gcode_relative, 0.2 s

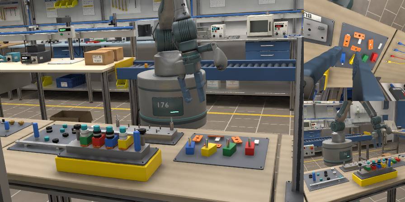R 498 178 168, 3 18 -98, 19 97 18, 34. Base. Camera 1765 273 496, -95 -20 -25, -19 98 -6

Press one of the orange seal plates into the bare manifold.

G91 G1 X0.2 Y-0.2 Z-18.0
